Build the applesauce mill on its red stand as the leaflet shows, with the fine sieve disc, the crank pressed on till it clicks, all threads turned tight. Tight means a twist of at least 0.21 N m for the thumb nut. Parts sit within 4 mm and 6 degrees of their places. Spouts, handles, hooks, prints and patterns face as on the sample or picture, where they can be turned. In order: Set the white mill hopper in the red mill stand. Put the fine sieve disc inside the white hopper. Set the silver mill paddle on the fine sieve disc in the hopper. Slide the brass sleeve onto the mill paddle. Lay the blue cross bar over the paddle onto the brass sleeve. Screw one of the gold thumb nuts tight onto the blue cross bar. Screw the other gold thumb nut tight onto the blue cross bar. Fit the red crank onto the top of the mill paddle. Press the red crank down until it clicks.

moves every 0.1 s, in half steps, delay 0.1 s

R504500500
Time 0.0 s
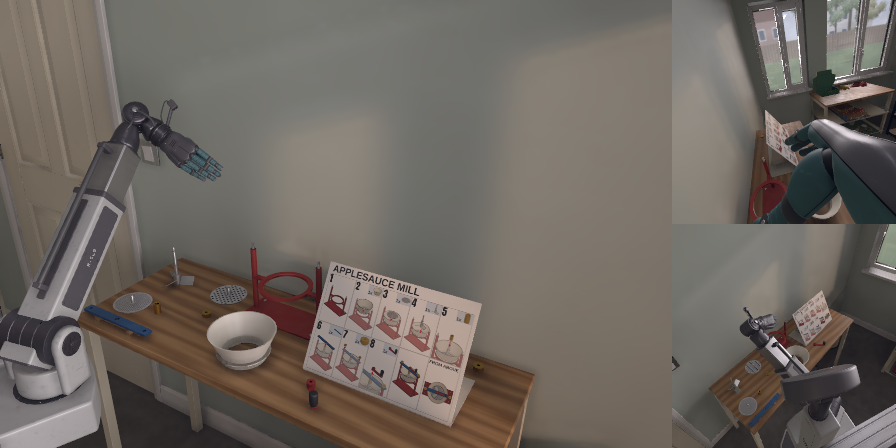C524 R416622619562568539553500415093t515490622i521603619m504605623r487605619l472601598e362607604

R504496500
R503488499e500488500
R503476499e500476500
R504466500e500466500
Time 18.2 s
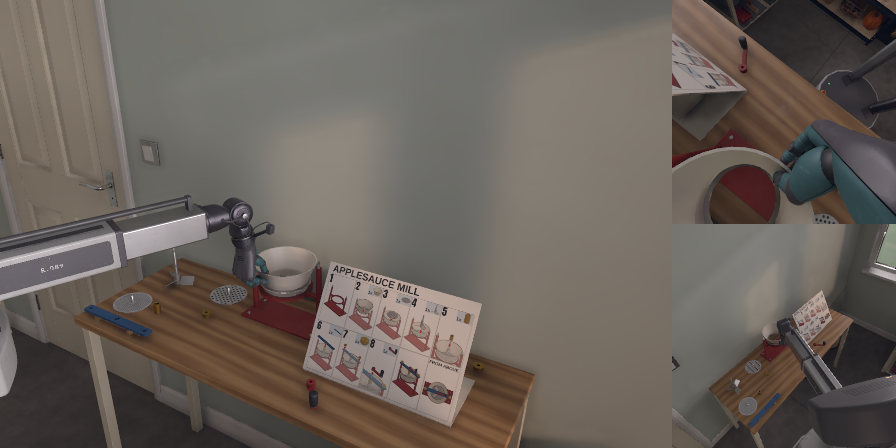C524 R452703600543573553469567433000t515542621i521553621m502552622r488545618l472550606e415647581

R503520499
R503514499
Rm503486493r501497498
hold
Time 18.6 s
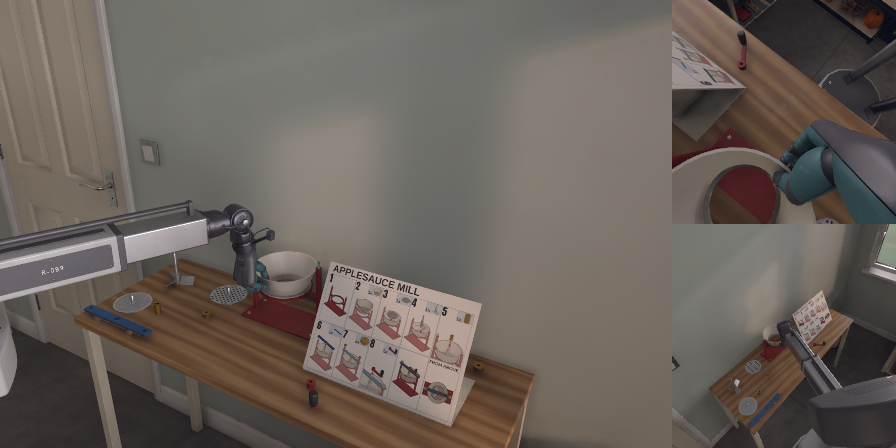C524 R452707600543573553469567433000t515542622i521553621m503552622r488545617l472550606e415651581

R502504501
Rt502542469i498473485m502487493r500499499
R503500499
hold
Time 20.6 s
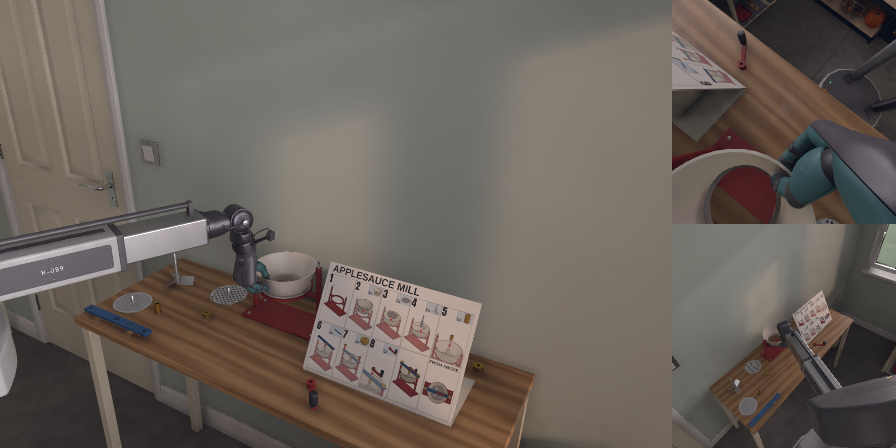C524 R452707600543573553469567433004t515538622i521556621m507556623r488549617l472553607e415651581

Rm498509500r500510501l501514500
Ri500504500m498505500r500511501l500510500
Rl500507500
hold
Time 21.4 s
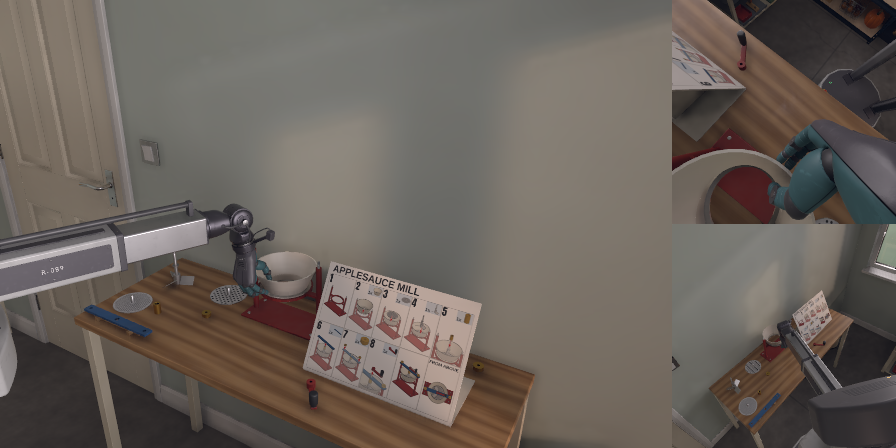C524 R452705600543573553469567433026t515526622i521568623m504568623r488568619l472570607e415650581

R490444484t500501500
R480446491496494503500
R461454497493484506500
R463468503494484504500
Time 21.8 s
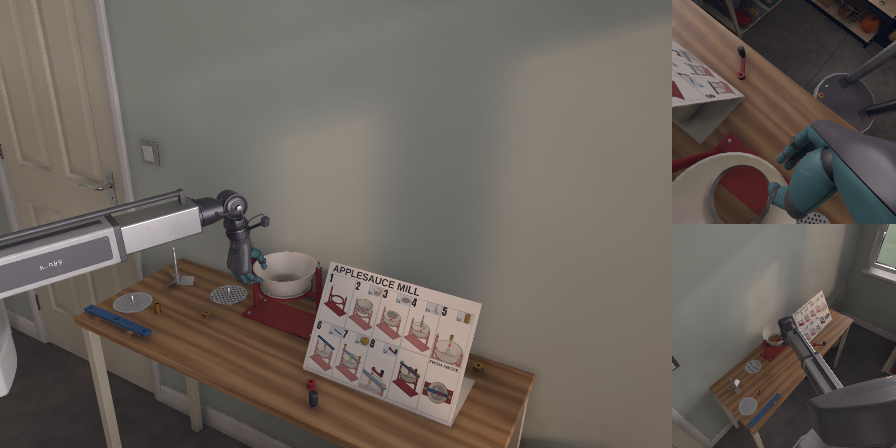C524 R448694597542574553469566431026t515527622i521568623m504568623r488568619l472570608e412640578

R483486503496492503500
R499498502
hold
hold
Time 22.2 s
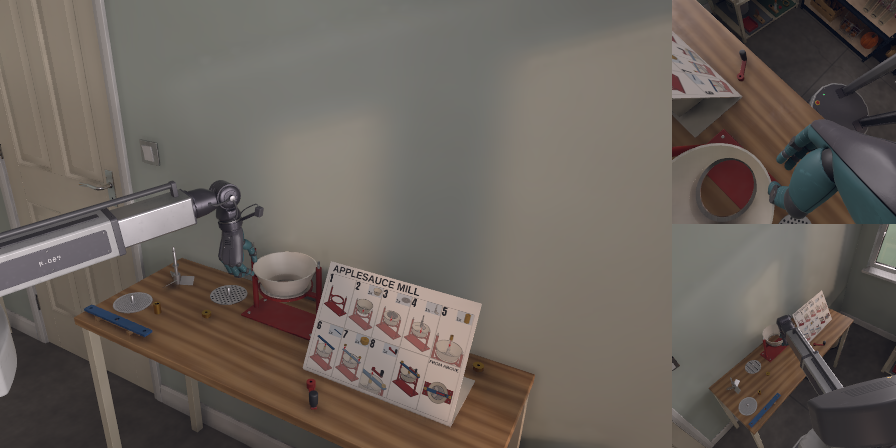C524 R443690598536576553473563427026t515527622i521568623m504568623r488568619l472570608e408636579

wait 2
Rt500495501i499507500m500496498r500499500
Rt500484503i498519500m500485491r500491497l501495499
Rt500471502i496529498m501476479r502474482l505479493
Rt500469499i495528495m502475473r503468469l509467477
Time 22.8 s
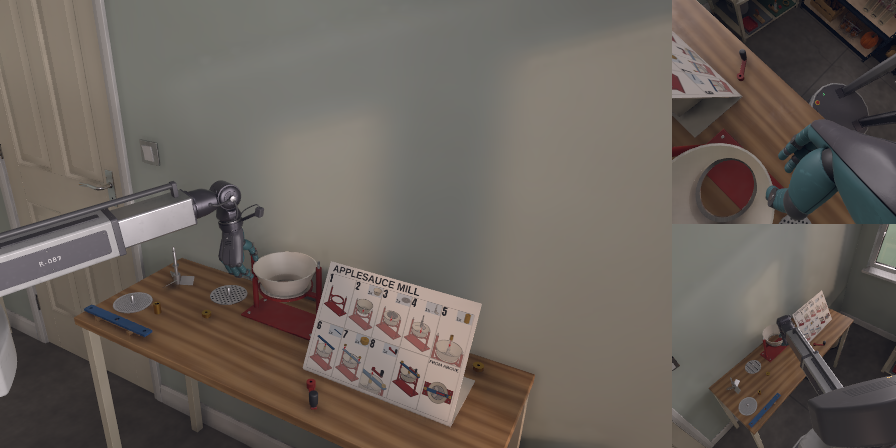C524 R443690598536576553473563427036t515518624i520580623m504559618r487563618l473567608e408636579

Rt500477497m501486479r505475469l508470468
Rm501493487r503489480
Ri500503499m500496493r500495487l502496484
Rm501497493r500499494l501499493
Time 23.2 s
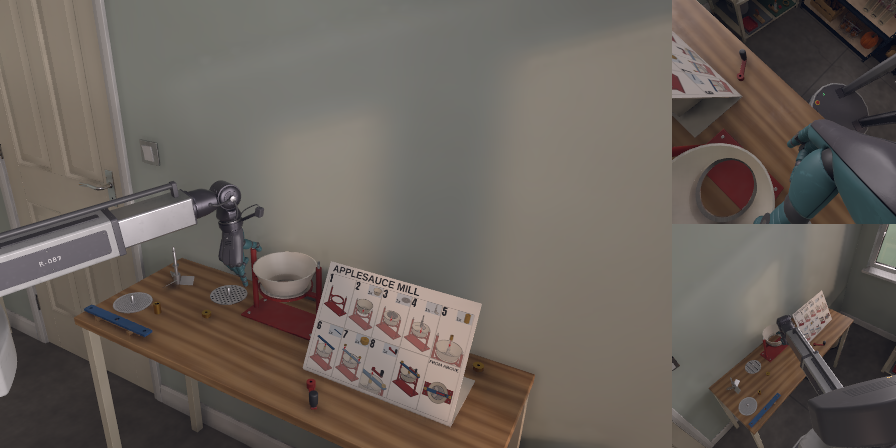C524 R443690598536576553473563427065t515491622i515603619m506539593r491533585l481533577e408636579

R495500502500498500500t500503500i500498500r500498494l501499495
R473506511495490502500t501507501i500495502r500499497
R446510521489480504500t501510500i500492502m500500499
R427514530487474505500t500511500i500492502
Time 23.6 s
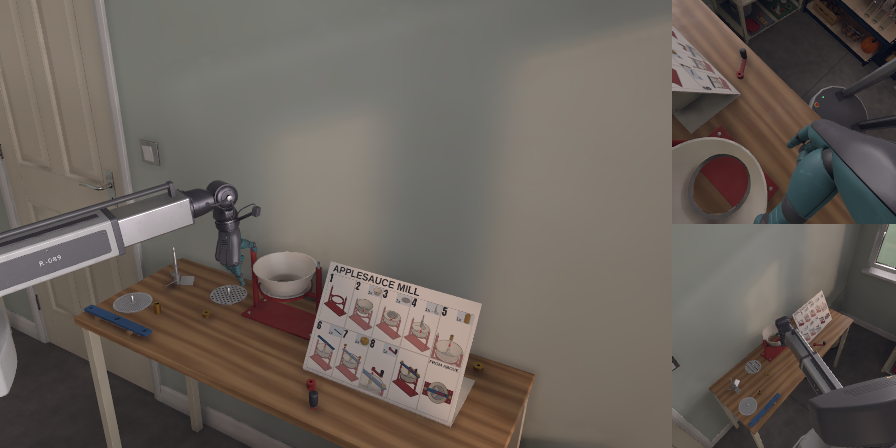C524 R438691599533578553477561424058t515495622i516600620m507536587r491531578l482532571e406636580

R416516534486470507500t500511500i500492502
R413518534486470507500t500511500
R413518534484470506500t500510500i500495501
R412518536484468506500t500508500i500493501
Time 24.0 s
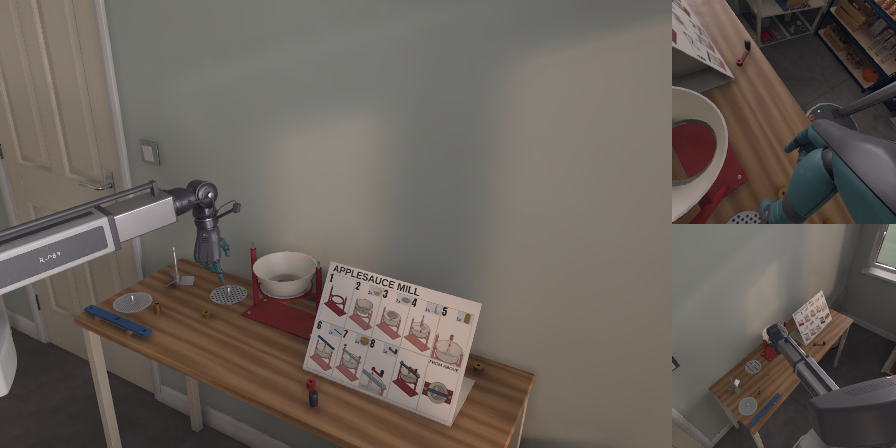C524 R419694607518585550492552415041t515508622i516591622m506536587r491531578l482532570e393639588

R412520536484468506500t500506500i500491501
R415520535483470503500t500504500i500491501
R414522537483470503500t500504500i500490500
R414528537483470503500t500504500i500490500
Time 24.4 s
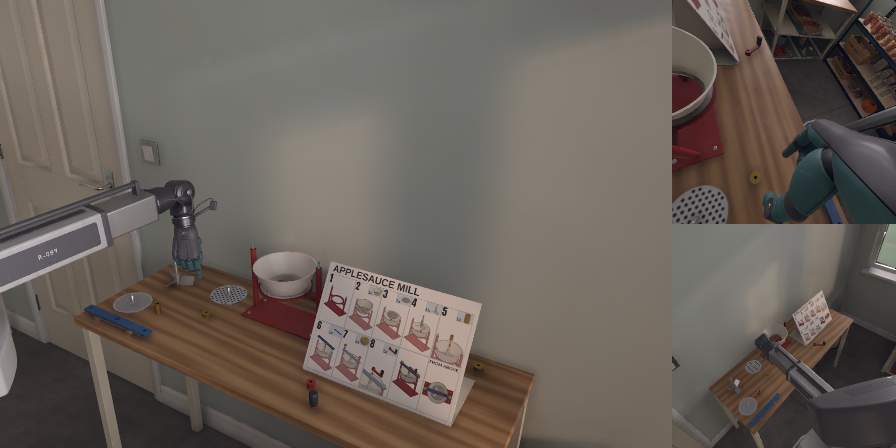C524 R399699615505591541512540409028t515516622i516581623m506536587r491531578l482532570e376643598

R416534534484470501500t500505500i500490500
R418540534485468500500t500506500i499496500
R420544533483468499500t500506500i499497500
R420548533483470499500t501509498i501486498m500499498r500500498l501500499
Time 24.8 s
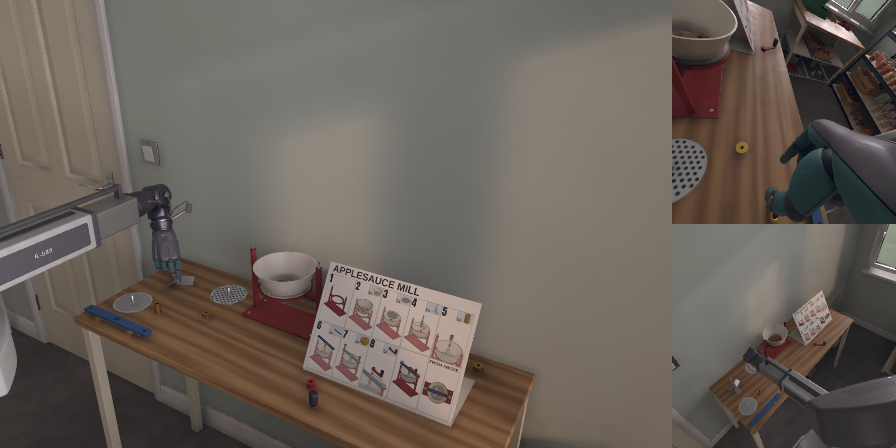C524 R380707622497596529534528410017t515521622i515572623m506536587r491531578l482532570e359650608

R420550533484472497500t500499500i500498500m499500500r500500499l500500501
R421548532486470498500t499500500m500500501l500500501
R420546533486470498500m500501501
R419546533485470495500i500503500
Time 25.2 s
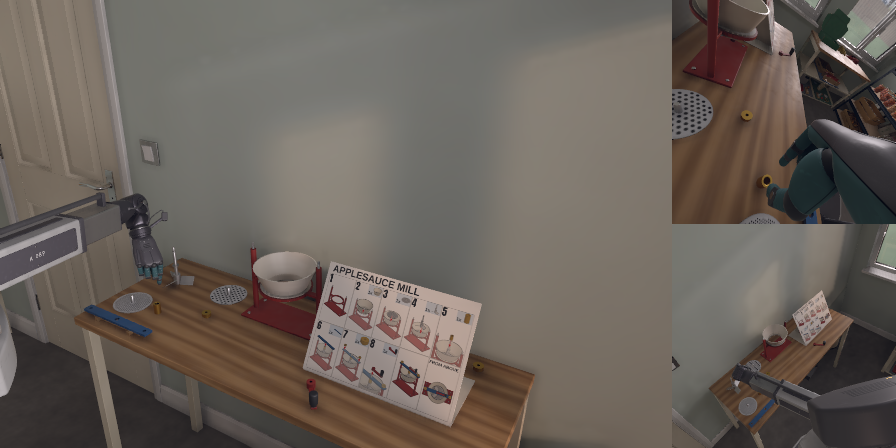C524 R362718629495599516554516418013t515524622i515568623m506536587r491531578l481532571e340660618

R418546534486470493500t500501500
R419546533486470493500
R424544531488474492500
R446530521492482494500
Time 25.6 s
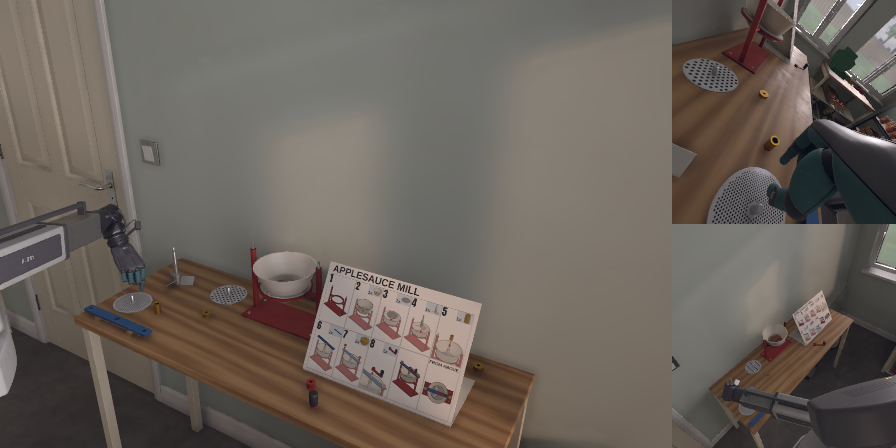C524 R344728636499600503572503431013t515525622i515570623m506537587r491531578l481532571e320671626

R471516511495490497500
R491506505
R499502502
hold
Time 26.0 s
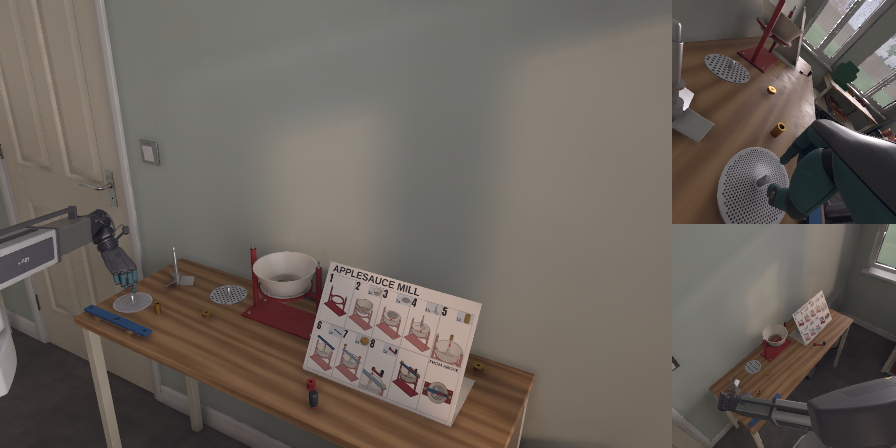C524 R338732639501600500576499436013t515525622i515570623m506537587r491531578l481532571e311676630

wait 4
R504500500
R505500498500498500500
hold
hold
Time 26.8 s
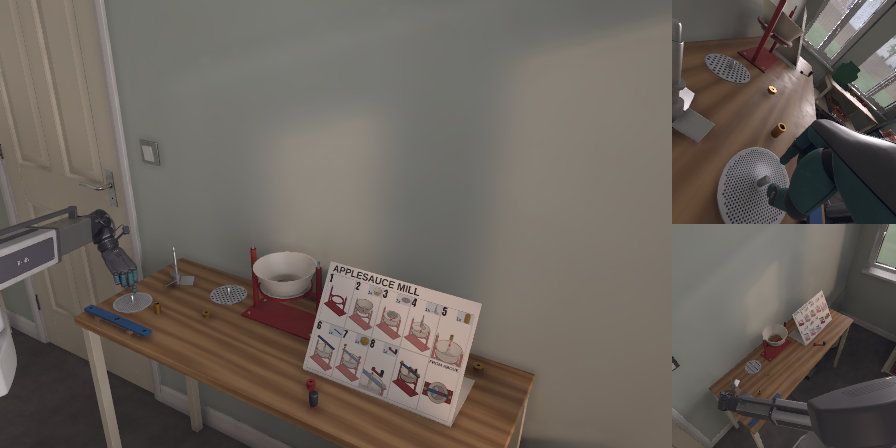C524 R338732638501600500577499436013t515525622i515570623m506537587r491531578l481532571e311676629

R504502502
R502516505501500503500
R501530507
R502532505
R501526503
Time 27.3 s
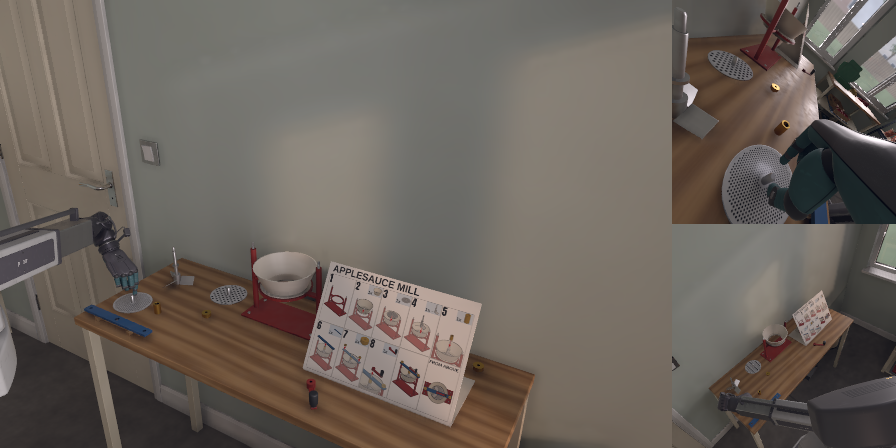C524 R338735639500600500577500436013t515525622i515570623m506537587r491531578l481532571e311679630

R502522501
R503518499
hold
hold
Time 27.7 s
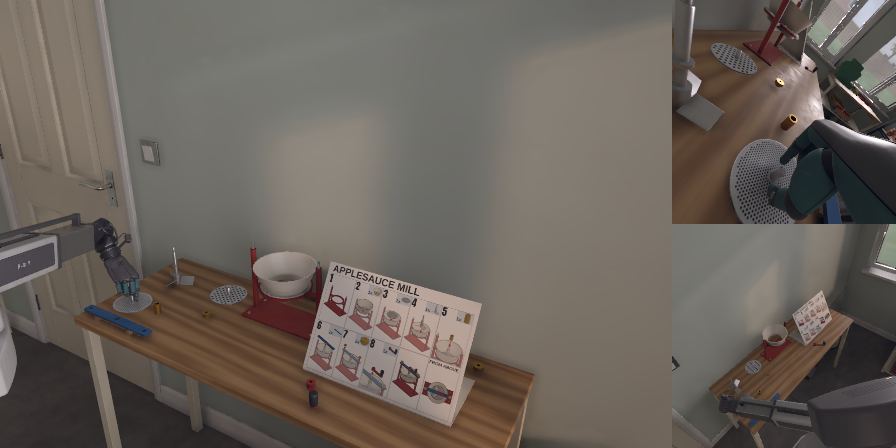C524 R338741640500600500577500436013t515525622i515570623m506537587r491531578l481532571e311684631

hold
Rt500503500i500499500
Rt500505500i500497500
Rt500505500
Rt500504500i500497500
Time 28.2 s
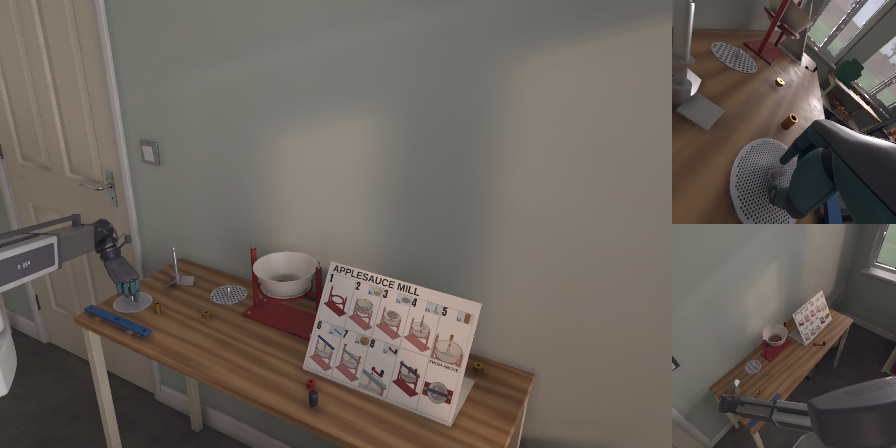C524 R338741640500600500577500436010t515527622i515569623m506537587r491531578l481532571e311684631

Rt500504500i500496499
Rt500504500i500496499
Rt500504500
Rt500504500i500501500
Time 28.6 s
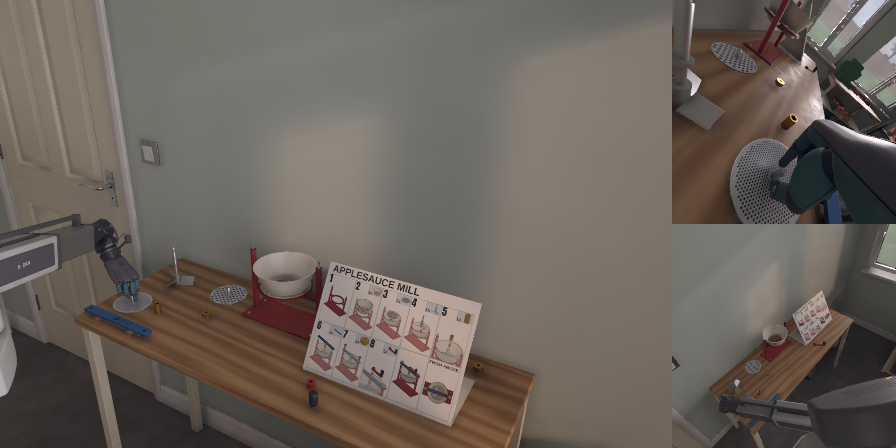C524 R338741640500600500577500436003t515532622i516564622m506537587r491531578l481532571e311684631

Rt500504500i500503501
Rt500504500
Ri500501500
Ri500497500
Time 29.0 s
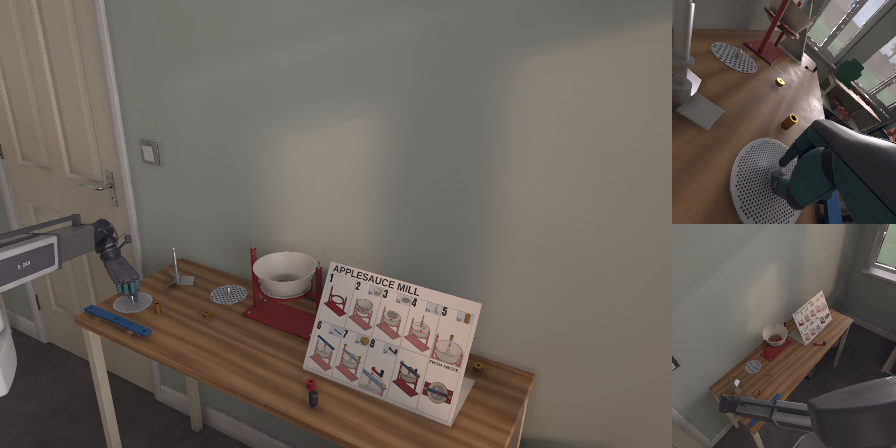C524 R338741640500600500577500436000t515537622i516566623m506537587r491531578l481532571e311684631

hold
Ri500499500
Ri500498500
Ri501495499
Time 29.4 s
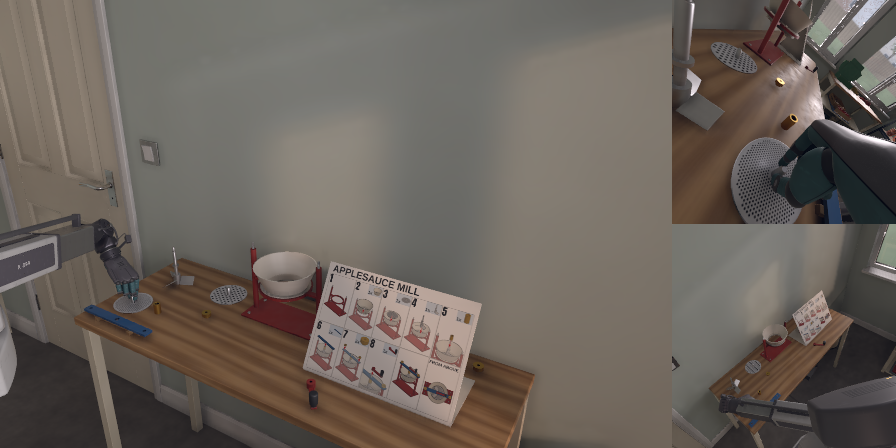C524 R338741640500600500577500436000t515538622i516564622m506537587r491531578l481532571e311684631

hold
Rt500502499i500498500
Rt501508497i501495499m500498497r500499497l501500498
Rt501510496i501493498m500498496r500499496l502499496
Ri501492498m500498496r500499496
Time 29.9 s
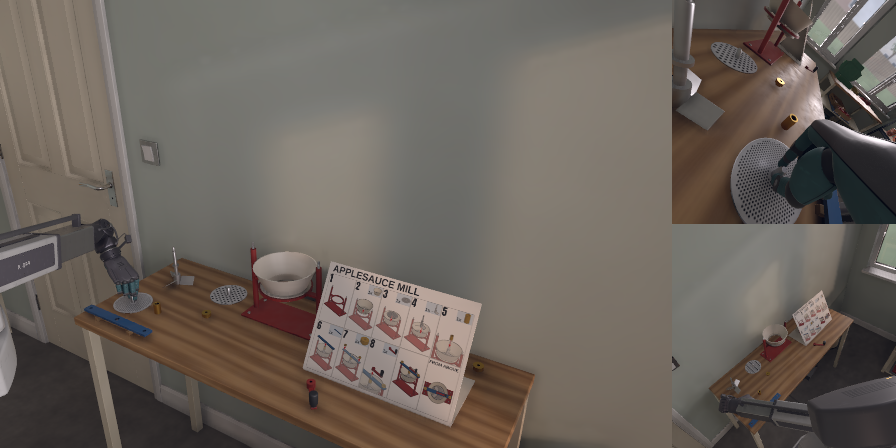C524 R338741640500600500577500436000t515539622i516562622m506536586r492531577l482532570e311684631

Rm500498496r500499496l502500496
Rm500498496r500499496l502500496
Rm500498496r500499496
Rm501499496r500499496l501499496
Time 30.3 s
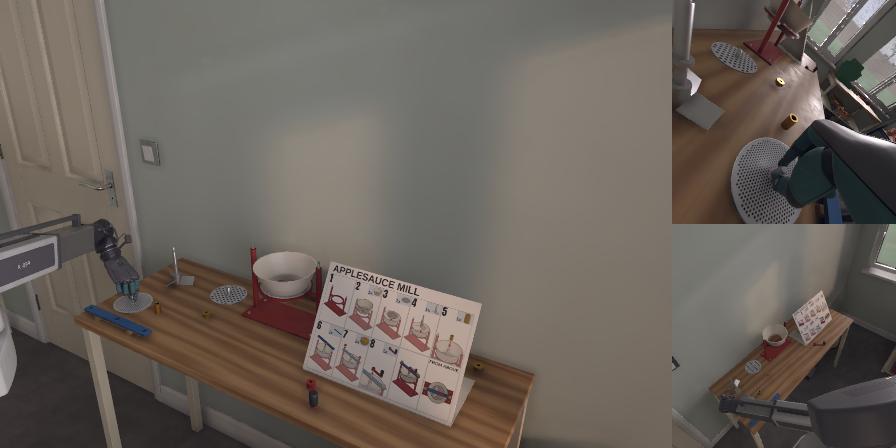C524 R338741640500600500577500436000t515539621i516562622m506534582r492530572l483531564e311684631

R503486499m501499496r500499496l501499496
R503460499m500499496r500499496
R517440497m500499496r500499496l500500497
R543430494t500507497m500499496r500499496
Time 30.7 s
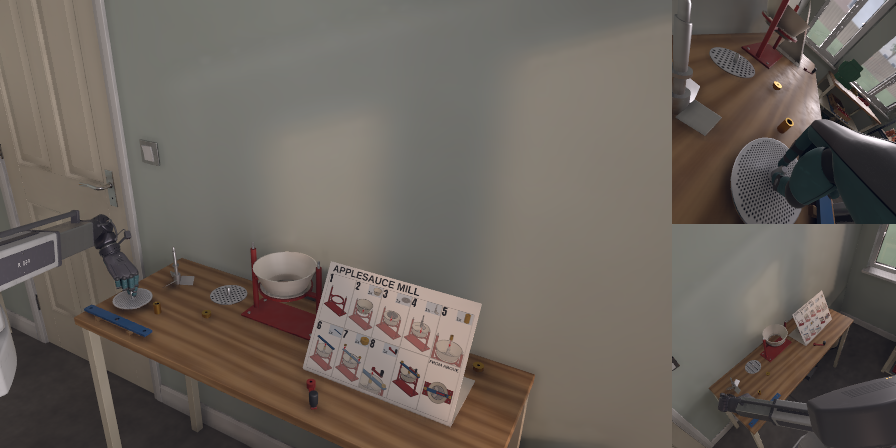C524 R338735640500600500577500436000t515539621i516562622m507533578r492528568l484530560e311680630

R565426488500498500500m500499496r500500496
R572426487m500499496l500501499
R577428487500498500500t501508497m500499496
R579428486500496500500
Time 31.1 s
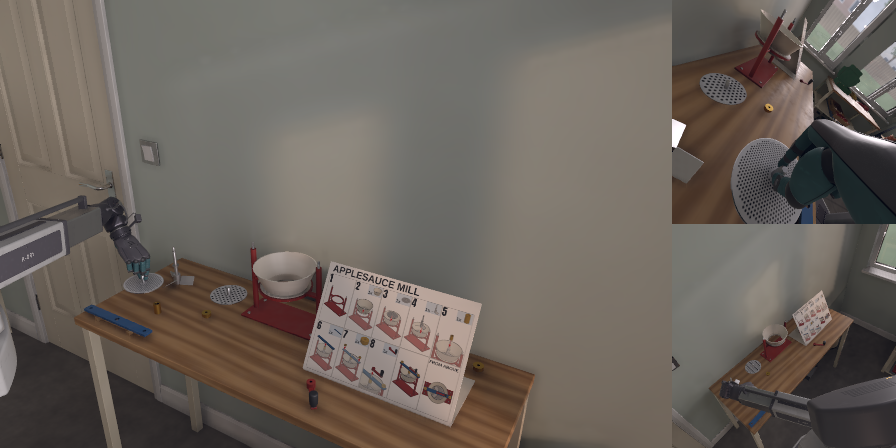C524 R352719637499600500578501437000t515539621i516562622m507532573r492528565l483531557e321667628

R579428486m500500497r500501498l501500500
R577430485499498497500
R577430485499498497500
R577428487500498500500
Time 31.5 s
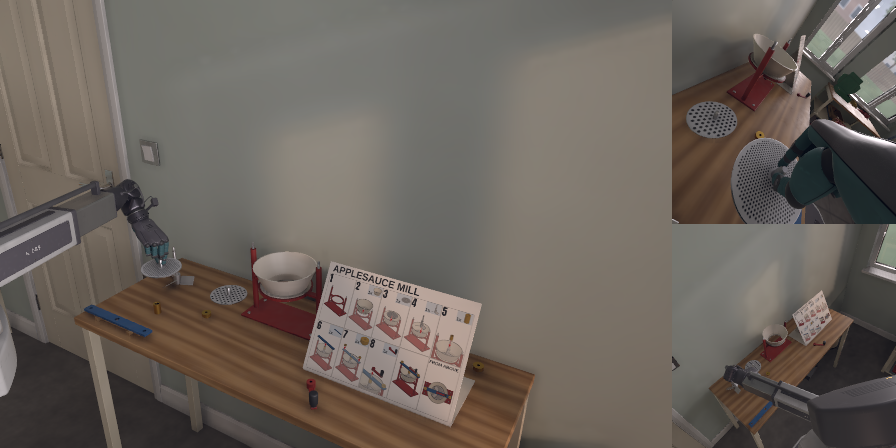C524 R368704634500600500579500439000t515539621i516562622m507532570r492529564l483531556e335654625

R577428485500496500500
R577428485
R577428487
R577426487501498498500
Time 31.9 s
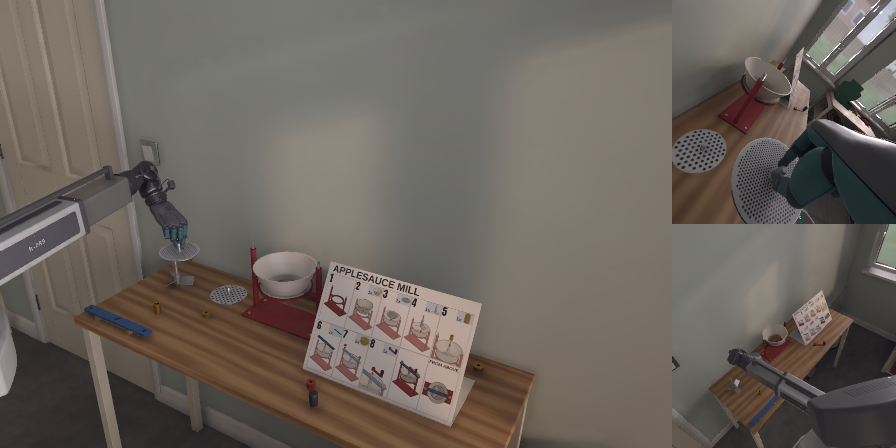C524 R385688631499600500580501440000t515539621i516562622m507532570r492529564l483531556e349640622

R580434484501496498500
R587448483
R596462483498498499500
R601472483
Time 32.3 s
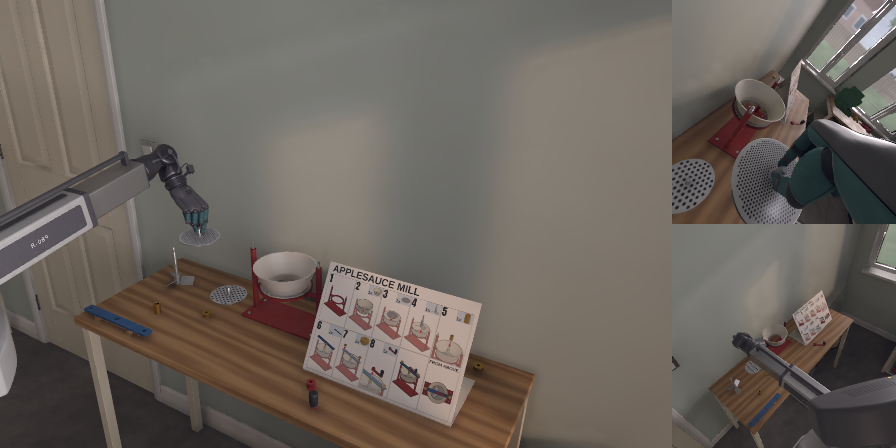C524 R403675628499600500581501442000t515539621i516562622m507532570r492529564l483531556e364628620

R603482482501498498500
R604488480501496498500
R606494481
R606500481501498498500
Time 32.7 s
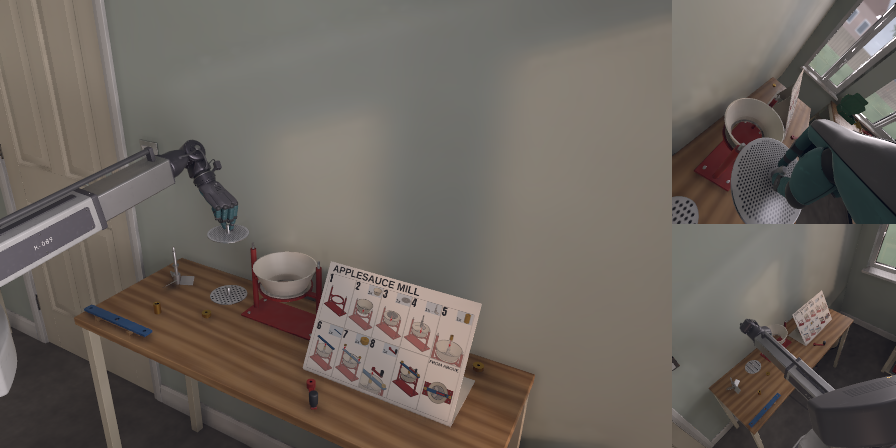C524 R425671624499600500583500444000t515539621i516562622m507532570r492529564l483531556e383624618

R604506480501498498500
R604510480500496500500
R602520481
R596534483501498498500
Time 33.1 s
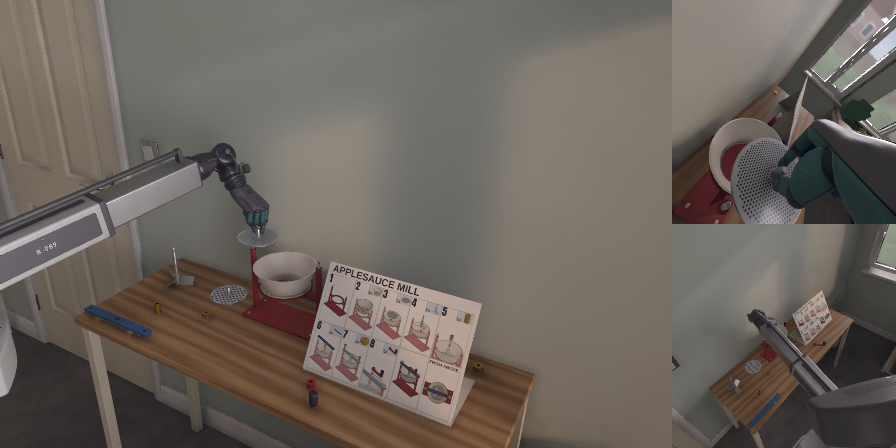C524 R448672620499600500584501446000t515539621i516562622m507532570r492529564l483531556e403625615

R581556487501498498500t502507498
R558580490501496498500
R534594494
R514602498501498498500
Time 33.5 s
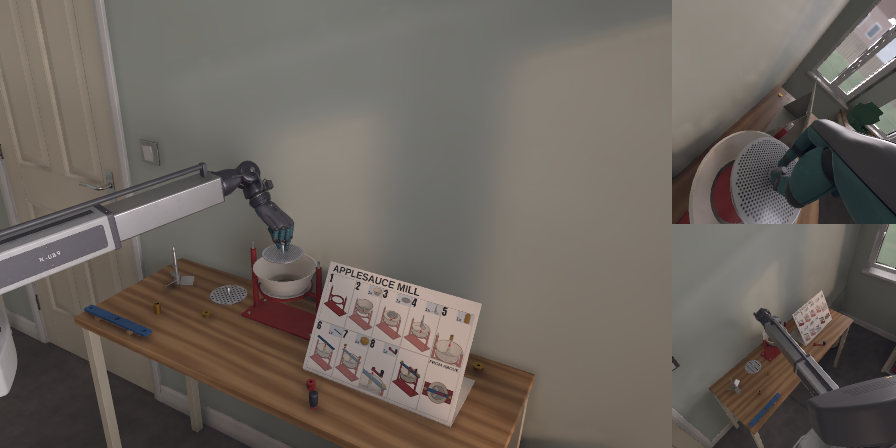C524 R464686617499600500585500447000t516539622i516562622m507532570r492529564l483531556e419635613

R503590499500498500500
R498558499500498500500
R498528499
hold
